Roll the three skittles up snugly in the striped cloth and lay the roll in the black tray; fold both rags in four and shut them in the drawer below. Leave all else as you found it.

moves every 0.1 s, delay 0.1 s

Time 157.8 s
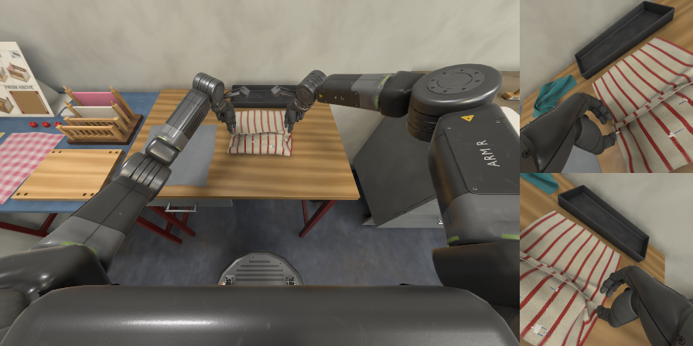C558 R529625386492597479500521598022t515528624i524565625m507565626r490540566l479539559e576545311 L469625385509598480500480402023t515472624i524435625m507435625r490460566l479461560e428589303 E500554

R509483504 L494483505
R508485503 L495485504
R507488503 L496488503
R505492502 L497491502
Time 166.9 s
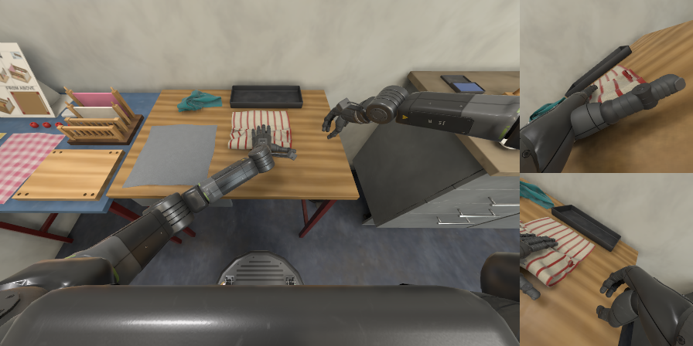C557 R563616369480598498491500600022t515528624i524565625m507565626r490540566l479539559e616540284 L506646374504594535500535406096t623492536i526356596m505348603r483356599l460377585e438611287 E500554

L499499513
L499499514
L499498512
L499498510
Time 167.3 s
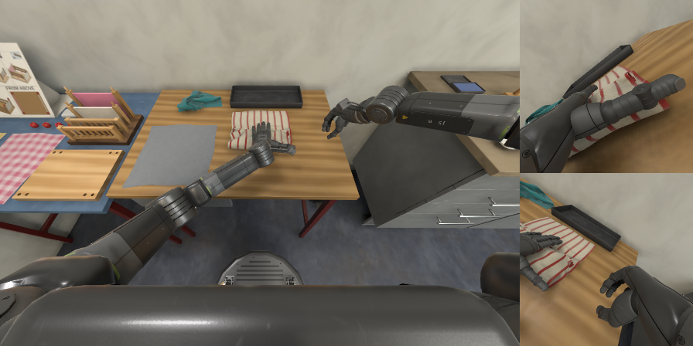C557 R563616369480598498491500600022t515528624i524565625m507565626r490540566l479539559e616540284 L506647380504594534500534406096t623492536i526356596m505348603r483357600l460377585e440608290 E500554

L499498507
L500498505
L499499503
hold
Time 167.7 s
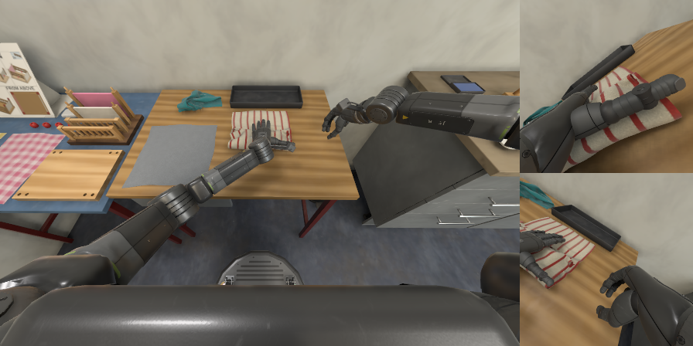C557 R563616368480598498491500600022t515528624i524565625m507565626r490540566l479539559e616540284 L506647383504594534500534406096t623492536i526356596m505348603r483357600l460377585e442607291 E500554

hold
hold
L499493497
L499487495
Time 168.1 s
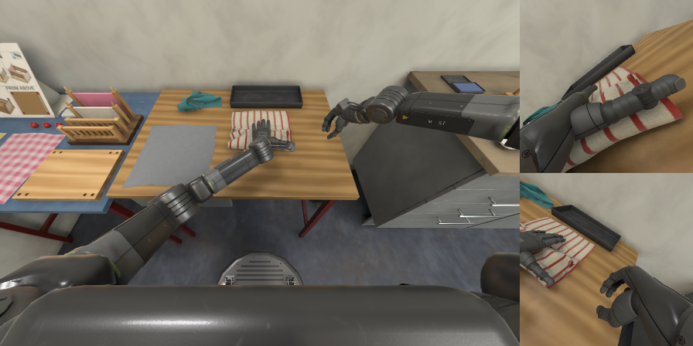C557 R563616368480598498491500600022t515528624i524565625m507565626r490540566l479539559e616540284 L506647383505594534500534406096t623492536i526356596m505348603r483357600l460377585e442606291 E500554

L499483492
L499483487
L500485480
L500488474
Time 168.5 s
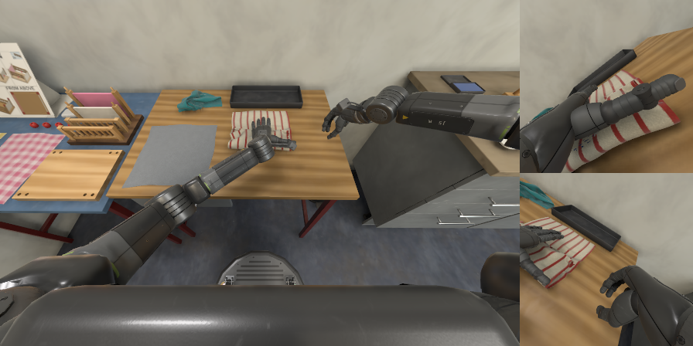C557 R563616368480598498491500600022t515528624i524565625m507565626r490540566l479539559e616540284 L505641379505594534500534406096t623492536i526356597m505348603r483357600l460377585e440607291 E500554

L499492471e489508492
L499496470e490508492
L499497476
L499499483
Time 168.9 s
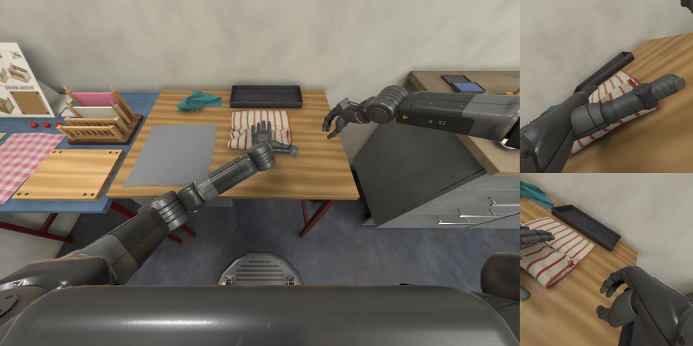C557 R563616368480598498491500600022t515528624i524565625m507565626r490540566l479539559e616540284 L505638369504594535500535406096t623492536i526356597m505348603r483357600l460377585e436610288 E500554

L499498491
hold
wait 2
L499501499
L500504499
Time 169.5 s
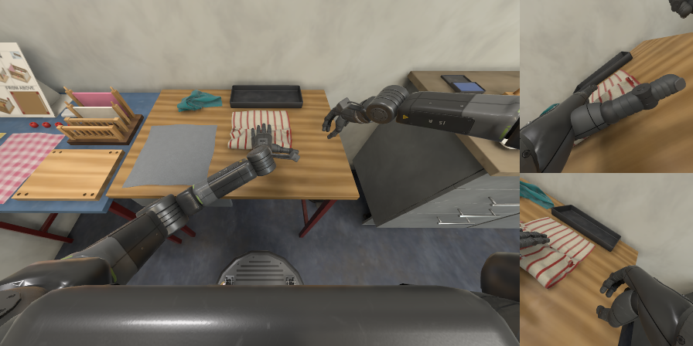C557 R563616369480598498491500600022t515528624i524565625m507565626r490540566l479539559e616540284 L505638366504594534500534406096t623492536i526356597m505348603r483357600l460377585e434611286 E500554

L500507499
L500509499
L499511500
L499511501
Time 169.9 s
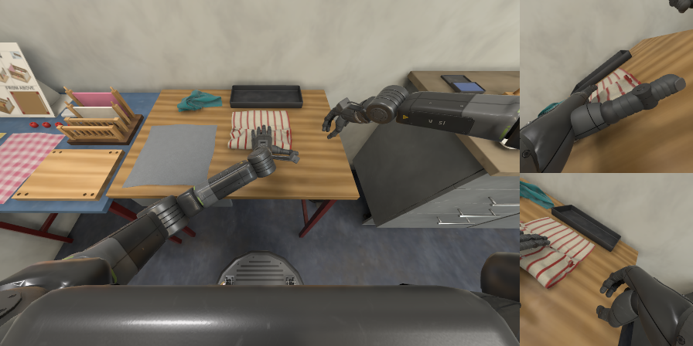C557 R563616368480598498491500600022t515528624i524565625m507565626r490540566l479539559e616540284 L506641366504594534500534406096t623492536i526356597m505348603r483357600l460377585e435612285 E500554

L499509503
L499506505
L499504507
L499503508
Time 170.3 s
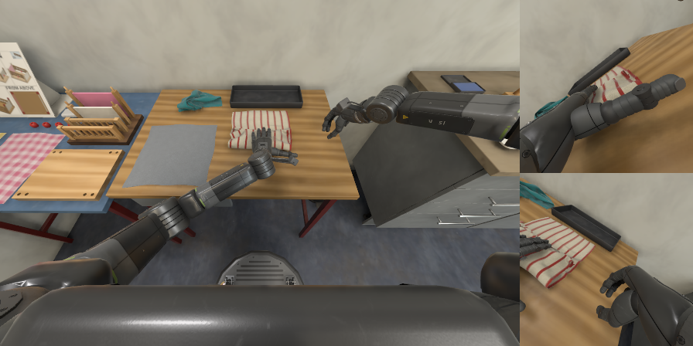C557 R563616369480598498491500600022t515528624i524565625m507565626r490540566l479539559e616540284 L506644367504594535500535406096t623492536i526356596m505348603r483355598l460377585e436612285 E500554

L499503509
L499503510
L499503511
L499504512
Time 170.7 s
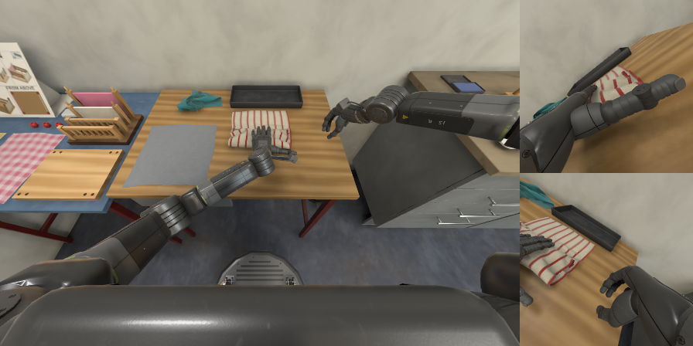C557 R563616369480598498491500600022t515528624i524565625m507565626r490540566l479539559e616540285 L505645371504593536500536407096t623492536i526356596m505348603r482355597l460377585e437612286 E500554

L499504512
L499503513
L499503514e506491510
L499502516
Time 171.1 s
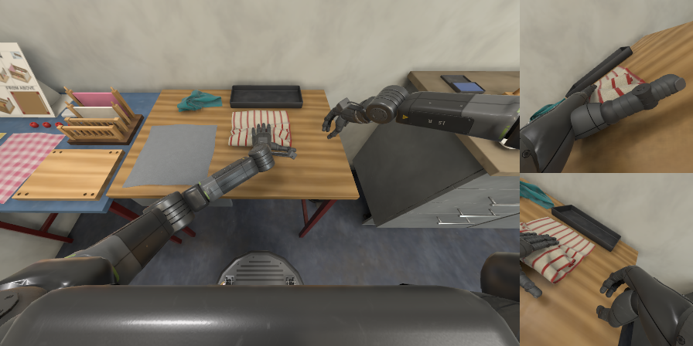C557 R563616369480598498491500600022t515528624i524565625m507565626r490540566l479539559e616540285 L506646376504593535500536407096t623492536i527356596m505348603r482355597l460377585e439610288 E500554

L499501515
L499500513
L499499510
L499498506
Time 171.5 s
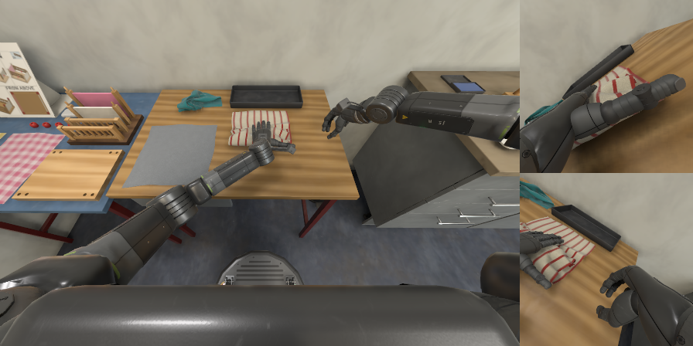C557 R563616369480598498491500600022t515528624i524565625m507565626r490540566l479539559e616540284 L505647381504594534500534406096t623492536i526356596m505348603r483356599l460377585e441607291 E500554

L499498503
hold
hold
hold
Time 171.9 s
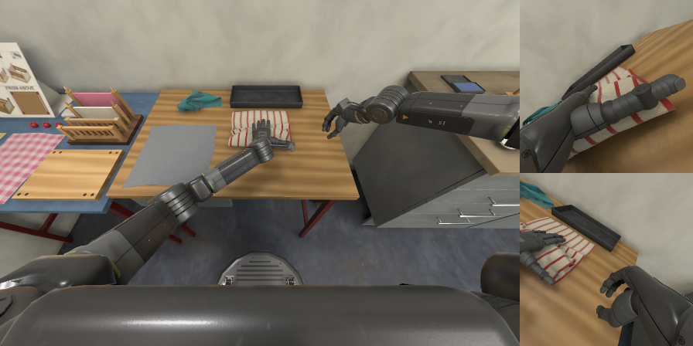C557 R563616368480598498491500600022t515528624i524565625m507565626r490540566l479539559e616540284 L506647383504594534500534406096t623492536i526356596m505348603r483357600l460377585e442606292 E500554

L499492498
L499485496
L499481492
L499483488501499501500
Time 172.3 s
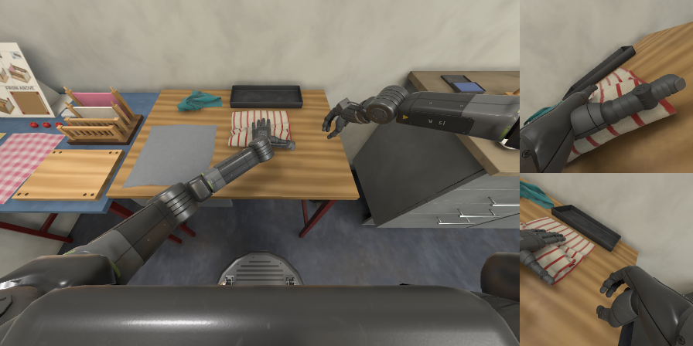C557 R563616368480598498491500600022t515528624i524565625m507565626r490540566l479539559e616540284 L505644383505594534500534406096t623492536i526356597m505348603r483357600l460377585e441606292 E500554

L500487482503499501500
L500491477504499502500
L500495472505499502500
L499496468505499502500e490511487
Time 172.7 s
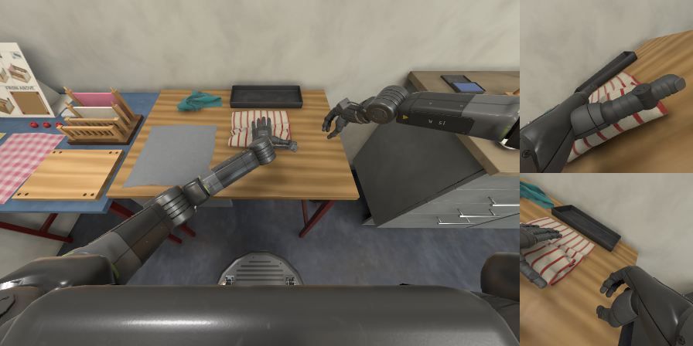C557 R563616368480598498491500600022t515528624i524565625m507565626r490540566l479539559e616540284 L506639377503593537500537407096t623492536i526356596m505348603r483357600l460377585e439608290 E500554

L500497462505499502500e488512485
L499498459505500502500
L500499459504500502500
L499499462503499502500
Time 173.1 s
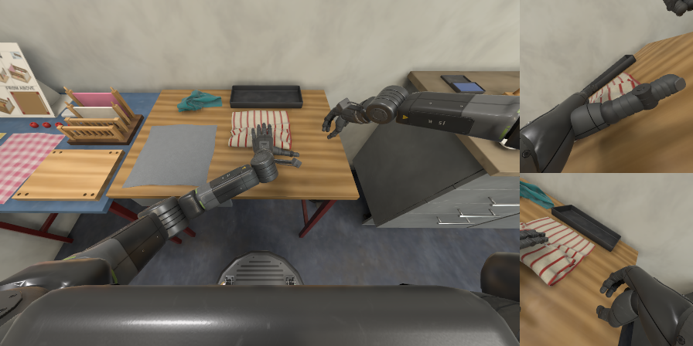C557 R563616368480598498491500600022t515528624i524565625m507565626r490540566l479539559e616540284 L506638364500590544500544410096t623492536i526356597m505348603r483356600l460377585e434613284 E500554

L500499470502499501500
L500499479
L499499489501500500500
hold
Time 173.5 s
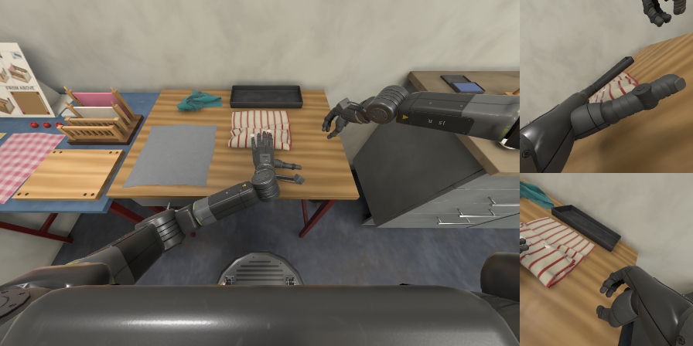C557 R563616369480598498491500600022t515528624i524565625m507565626r490540566l479539559e616540285 L505638352498588547500547412096t623492536i526356597m505348603r483356599l460377585e432617278 E500554

hold
hold
B501500500
B509500500
